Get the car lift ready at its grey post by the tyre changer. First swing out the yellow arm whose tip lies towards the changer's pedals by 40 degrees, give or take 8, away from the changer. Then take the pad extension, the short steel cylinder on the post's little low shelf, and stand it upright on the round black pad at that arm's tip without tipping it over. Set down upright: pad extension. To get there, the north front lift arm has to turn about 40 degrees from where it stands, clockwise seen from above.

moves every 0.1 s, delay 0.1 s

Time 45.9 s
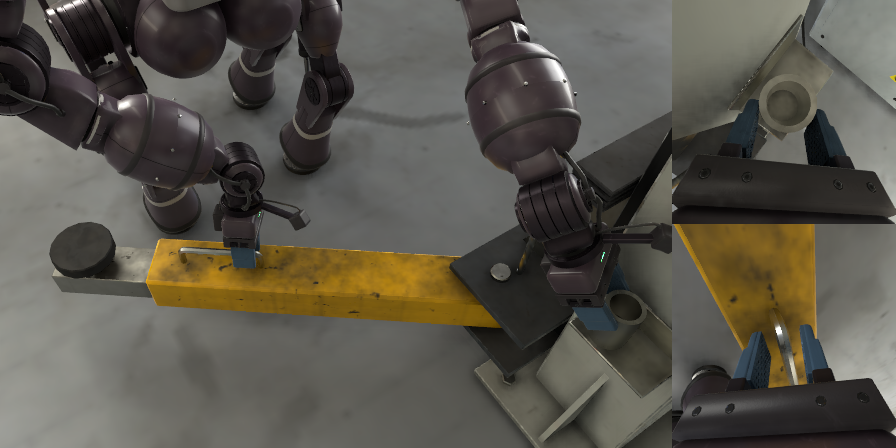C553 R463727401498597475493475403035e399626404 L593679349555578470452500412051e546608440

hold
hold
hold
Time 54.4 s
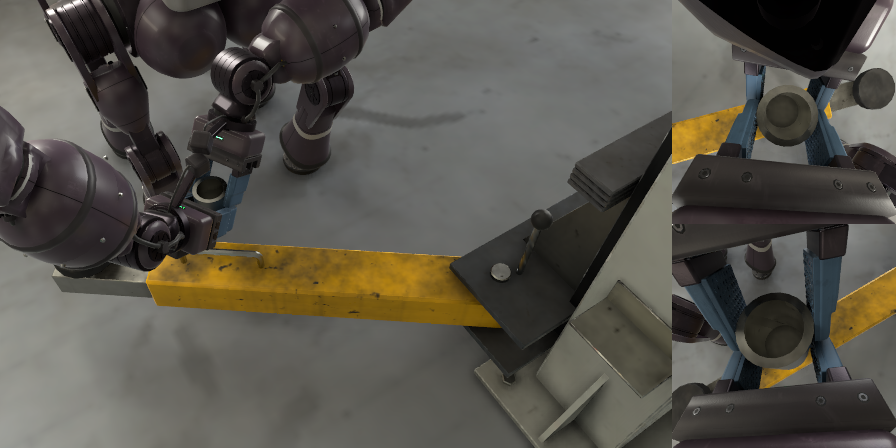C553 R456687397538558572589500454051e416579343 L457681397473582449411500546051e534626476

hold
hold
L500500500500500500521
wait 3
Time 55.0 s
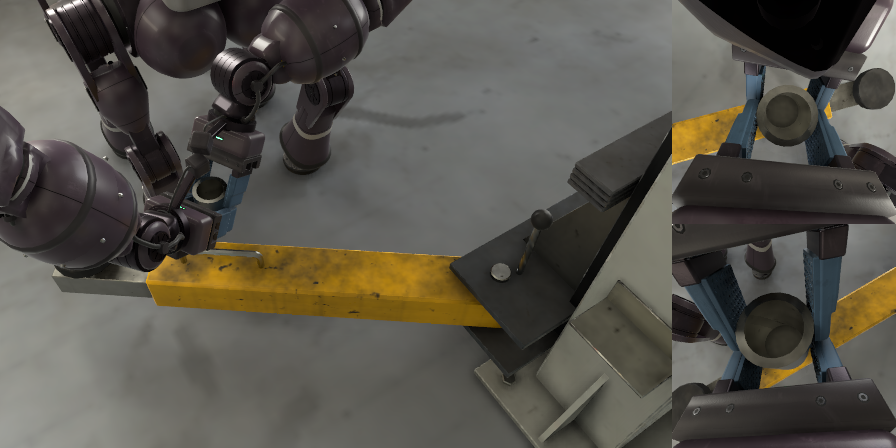C553 R456687396538558573589500454051e416580343 L457681397473582449411500546055e534626476

hold
hold
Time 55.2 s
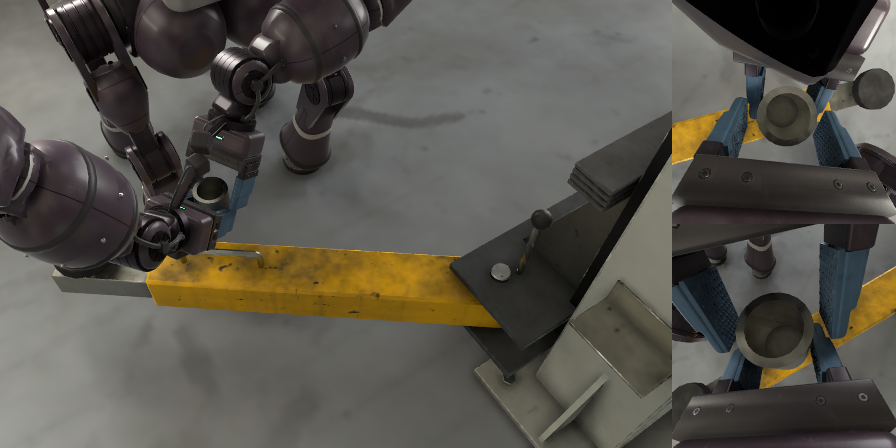C553 R456688397537558572589500454051e416580343 L457681397473582449411500546072e534626476

R499499497 L501498502
R494503489 L504490507
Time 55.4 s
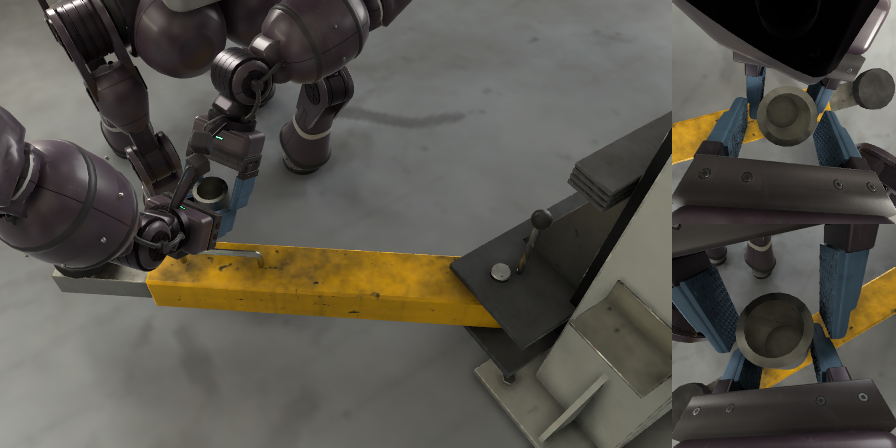C553 R456687397537558572589500454051e416580343 L457681397473582449411500546072e534626476

R484508482 L507479513
R469513482501498500500e482507504 L511468520
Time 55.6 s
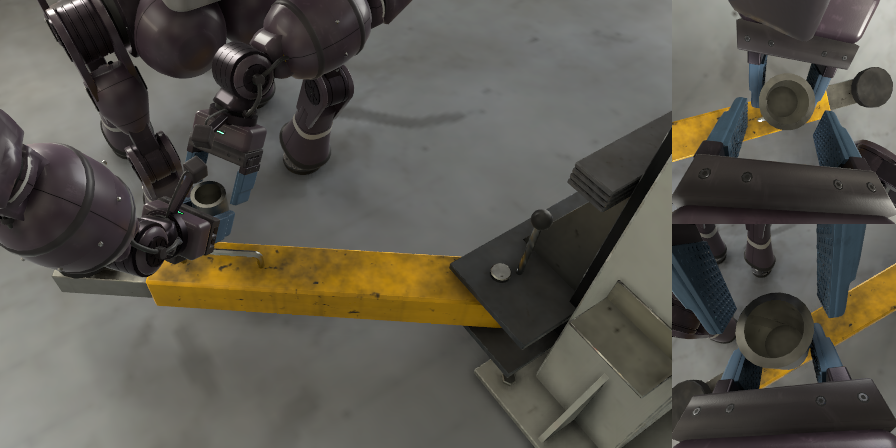C553 R455689394537558572589500454051e416580343 L458678399473582449411500546072e535626477

R456516487501496500500e475510507 L512462523
R447517494500495500500e474511509 L513463522e524494510
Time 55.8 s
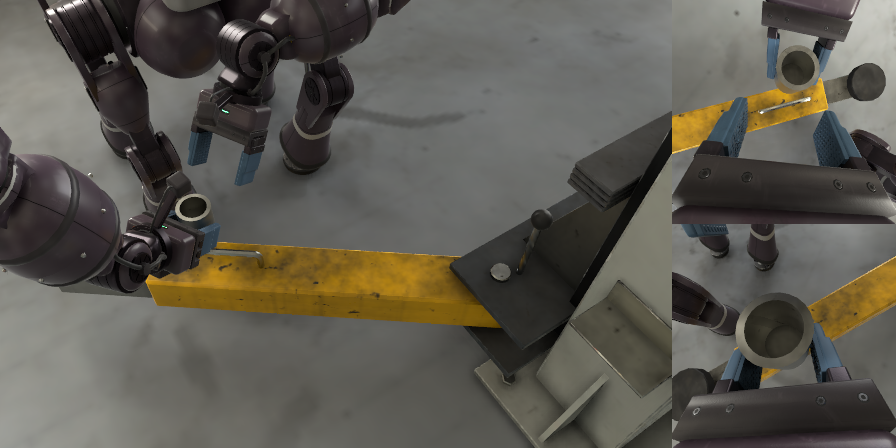C553 R448692390536557574590500456051e413581344 L461671403473582449411500546072e538626481

R445517499500494499500e472511511 L510469518e522493505
R443517503500493500500e472513513 L508478513e515495503
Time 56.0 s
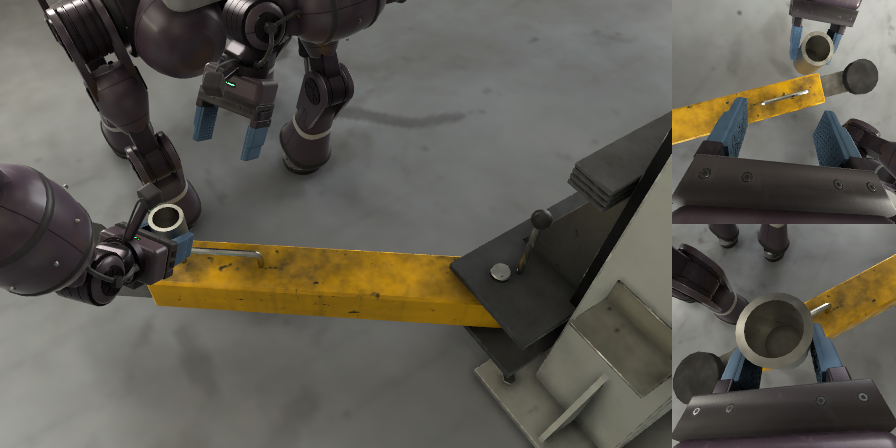C553 R437695389533558575591500459051e408583345 L463664408473582449411500546072e543625484

R443517505500493500500e475514514 L504487509
R445516506500494500500e480513514 L502493504
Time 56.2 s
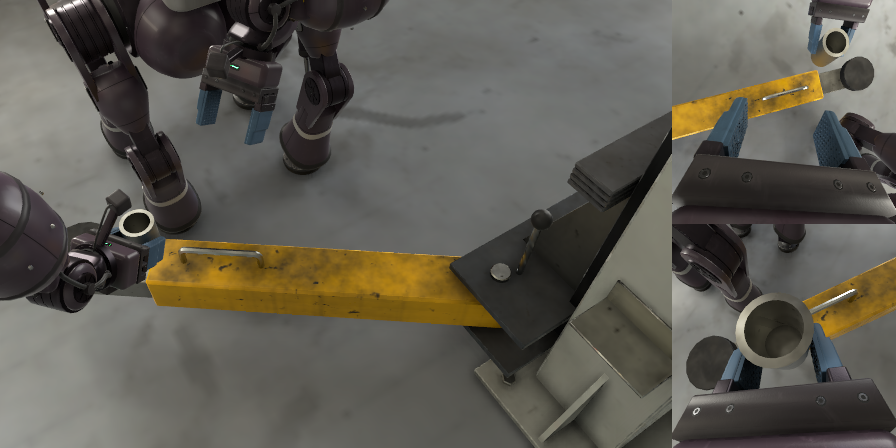C553 R428699389530557576593500463051e402586348 L464660410473582449411500546072e546624485

R444517507500494500500
R445517507500494500500
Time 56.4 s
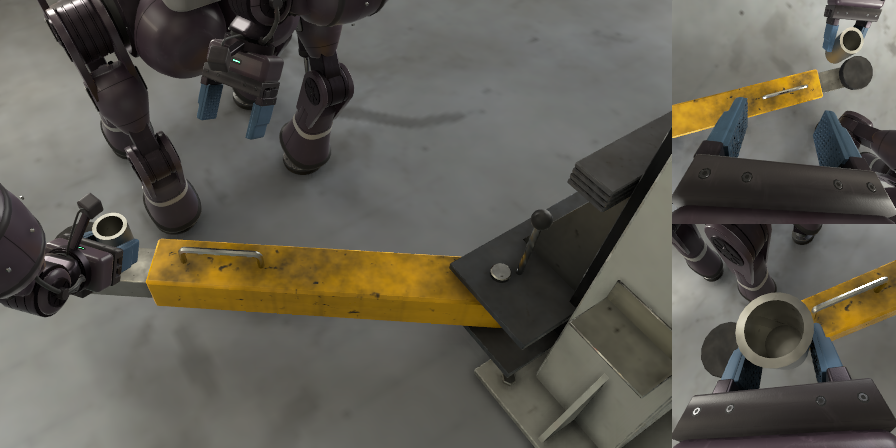C553 R414703391526558577595500468051e397589351 L465659411473582449411500546072e547623485

R448516508500494500500
R455514508500494500500
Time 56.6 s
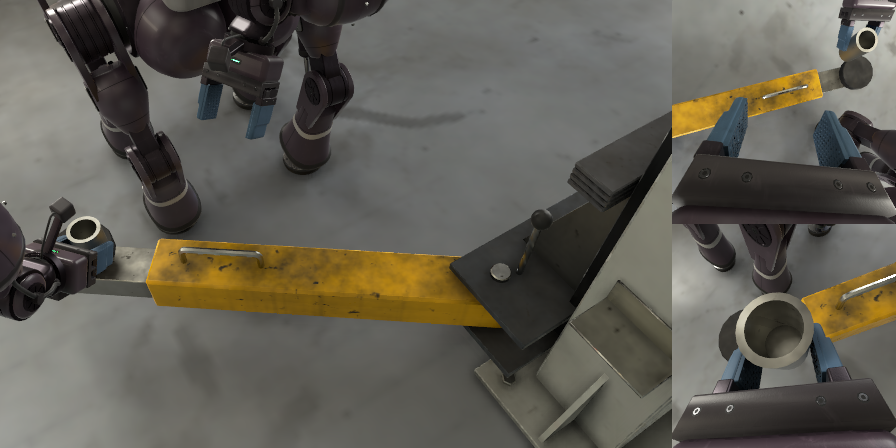C553 R402707392523558578596500472051e393593355 L465659411473582449411500546072e547623485

R463511507500495500500
R473508505500497500500
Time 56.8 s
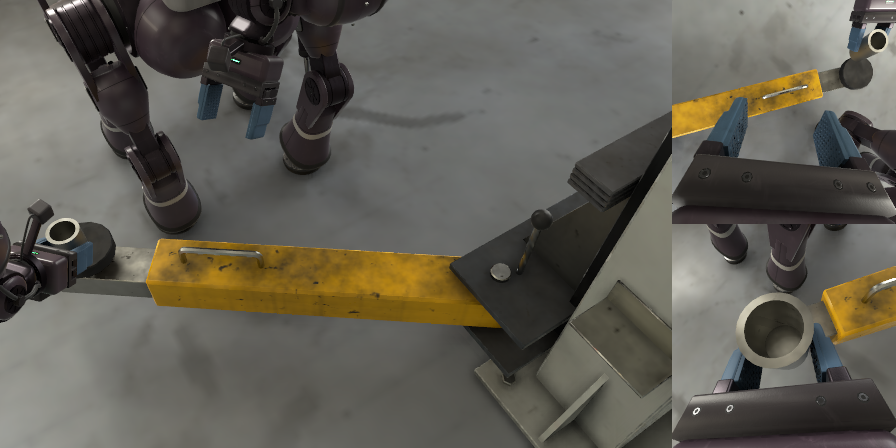C553 R393710394520558579597500476051e390596359 L465659411473582449411500546072e547623485

R482504503501498500500
hold
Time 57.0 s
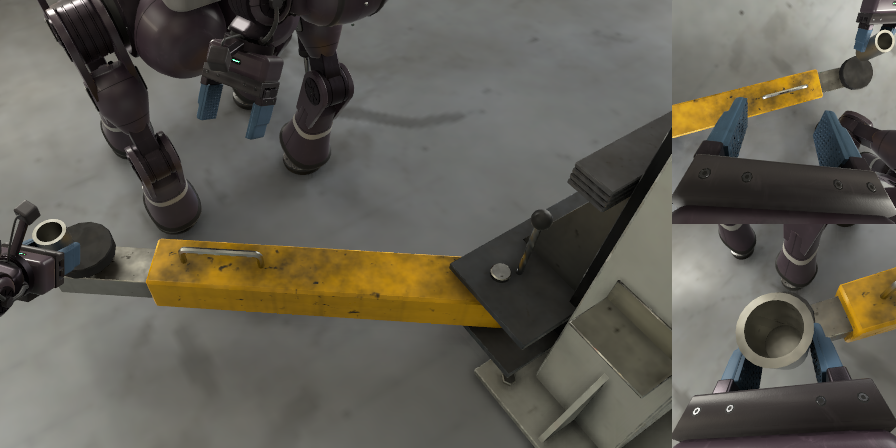C553 R388712395519558580597500478051e388598361 L465659411473582449411500546072e547623485

R498499500
hold
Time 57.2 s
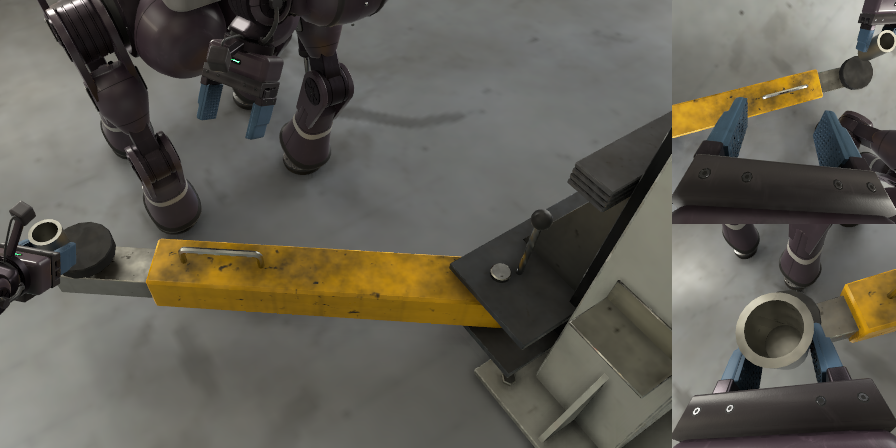C553 R387712395518557580598500478051e388599363 L465659411473582449411500546072e547623485

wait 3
R500498499500500500500
hold
